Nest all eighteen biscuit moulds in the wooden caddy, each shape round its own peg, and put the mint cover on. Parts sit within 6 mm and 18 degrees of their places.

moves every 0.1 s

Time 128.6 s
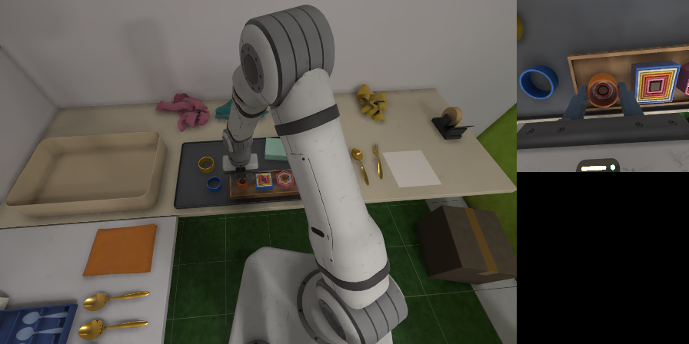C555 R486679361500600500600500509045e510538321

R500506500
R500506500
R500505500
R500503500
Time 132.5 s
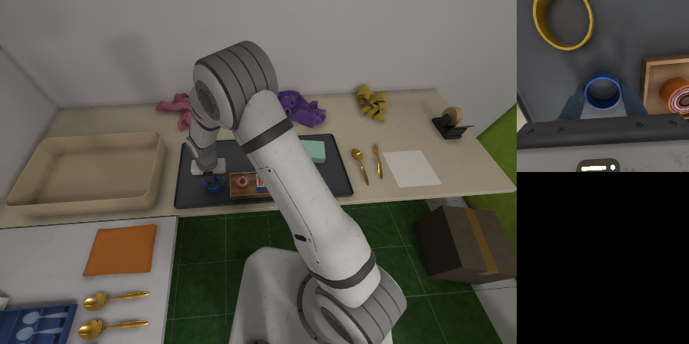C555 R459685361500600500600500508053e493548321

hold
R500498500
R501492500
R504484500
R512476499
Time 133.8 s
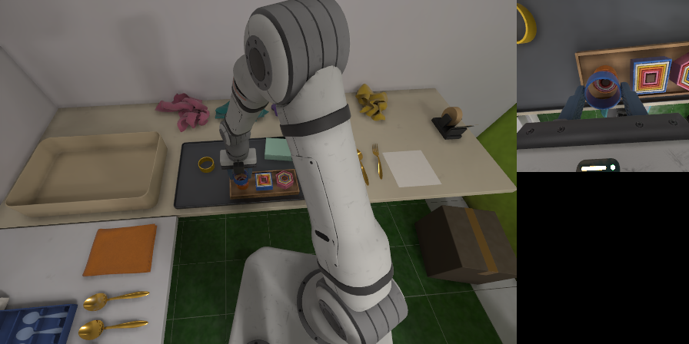C555 R485671360500600500600500508053e511534316

hold
hold
hold
R500500500
R500502500
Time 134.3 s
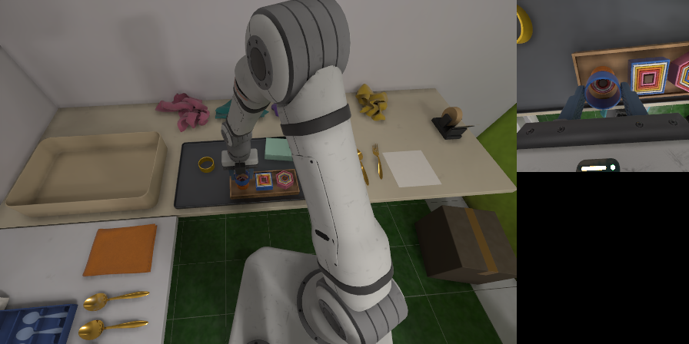C555 R486672361500600500600500508053e512534317

R500504500
R500505500
R500505500
R500506500
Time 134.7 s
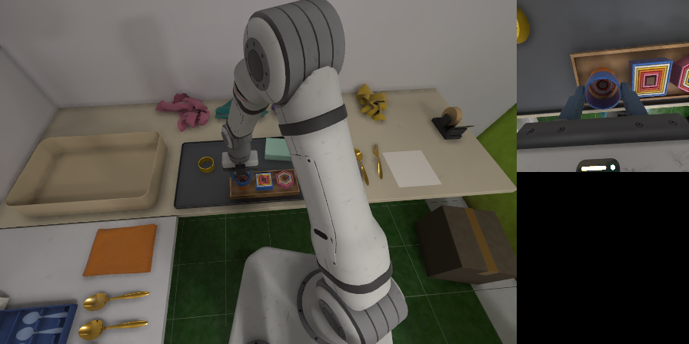C555 R486674360500600500600500508053e511535318

R500506500
R500506500
R500505500
R500505500
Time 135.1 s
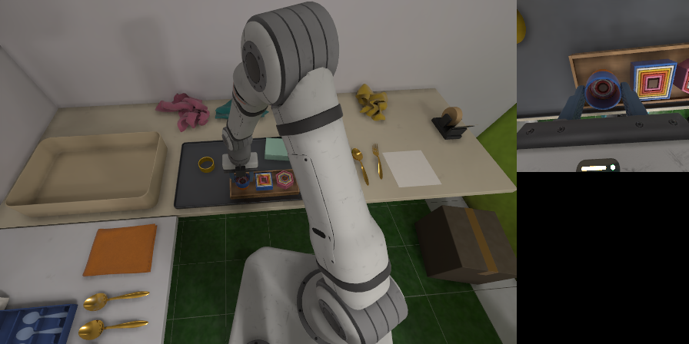C555 R486677361500600500600500508053e510537319

R500505500
R500506500
R500506500
R500506500
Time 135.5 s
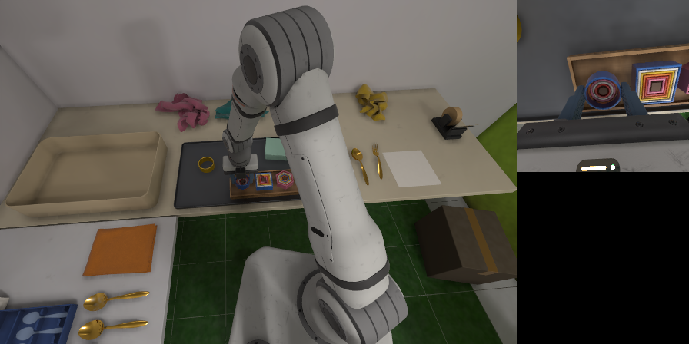C555 R486679361500600500600500508053e509538321

R500506500
R500505500
R500505500
hold
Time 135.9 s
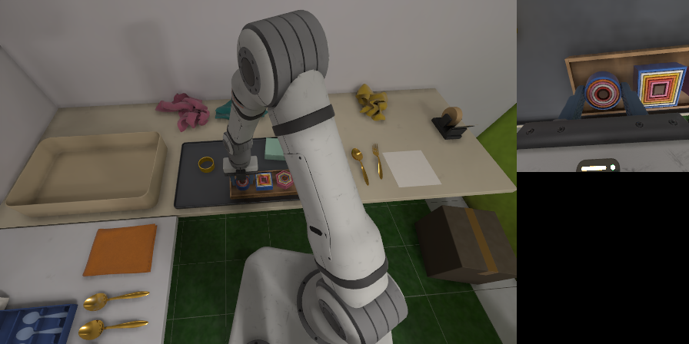C555 R486681361500600500600500508053e509540322

hold
hold
R500500500500500500510
R500498500500500500507
R500491500
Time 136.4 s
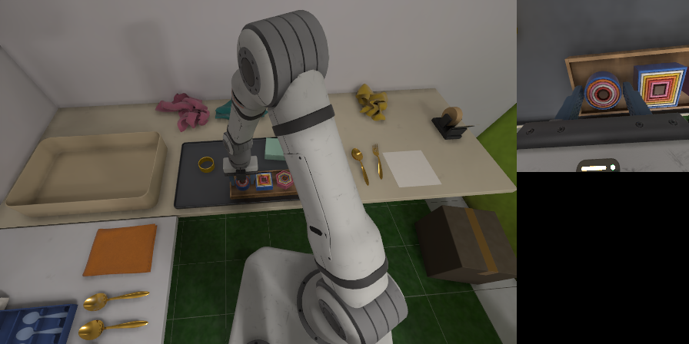C555 R486681361500600500600500508059e509540322

R500484500
R498479501
R493479504500500500510
R481481511
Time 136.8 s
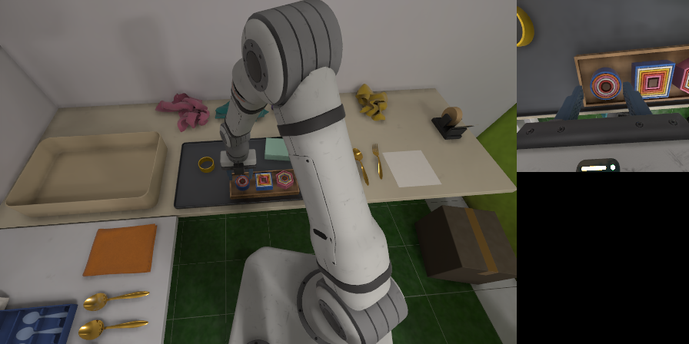C555 R485674362500600500600500508060e510535318

R470486519
R461491524
R457495527
R456499528
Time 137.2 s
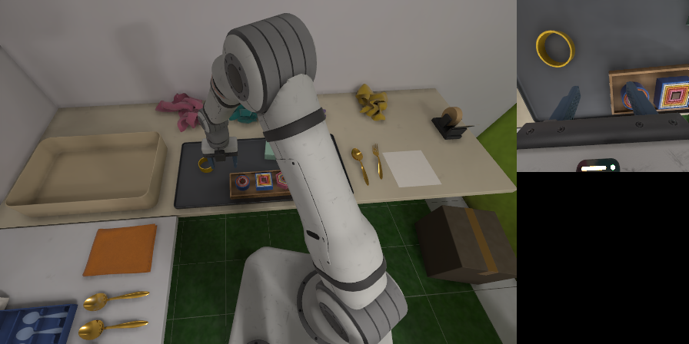C555 R468669372501600500600499508070e504540320

R456503528
R459507525
R464511522
R475514515
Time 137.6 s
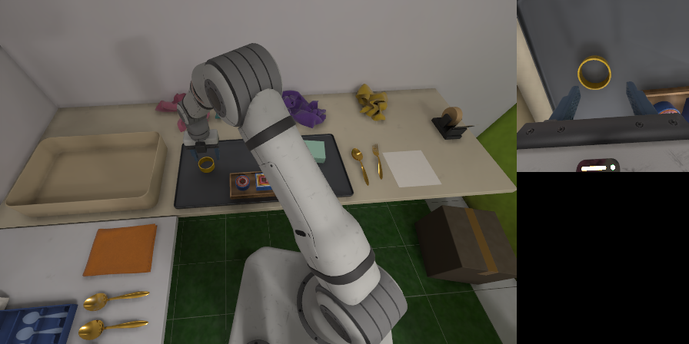C555 R451673382501600500600499509070e495551325

R486514509
R495508504500500501500
hold
hold
